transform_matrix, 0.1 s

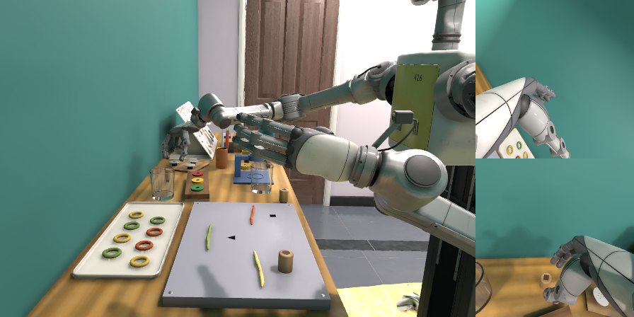R 820 -325 97, 18 32 -93, 87 -50 0, 52, tips 13 17 134, 26 85 136, 7 85 135, -11 43 71. L 547 366 326, 59 -79 17, -78 -62 -13, 104, tips 9 10 133, 25 -112 135, 7 -113 135, -11 -113 131. Camera 618 952 417, -3 -97 -25, -100 2 2
right matrix: 0.464 0.867 0.179 0.820 0.808 -0.498 0.315 -0.325 0.362 -0.002 -0.932 0.097; gripper: 0.052; thumb: 0.013 0.017 0.134; index: 0.026 0.085 0.136; middle: 0.007 0.085 0.135; ring: -0.011 0.043 0.071
left matrix: -0.207 -0.778 0.593 0.547 0.058 -0.615 -0.786 0.366 0.977 -0.129 0.173 0.326; gripper: 0.104; thumb: 0.009 0.010 0.133; index: 0.025 -0.112 0.135; middle: 0.007 -0.113 0.135; ring: -0.011 -0.113 0.131

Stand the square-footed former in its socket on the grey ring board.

right matrix: 0.470 0.863 0.186 0.826 0.805 -0.506 0.311 -0.337 0.363 0.004 -0.932 0.092; ring: -0.011 0.044 0.071
left matrix: -0.208 -0.778 0.593 0.547 0.058 -0.615 -0.787 0.367 0.976 -0.129 0.173 0.326
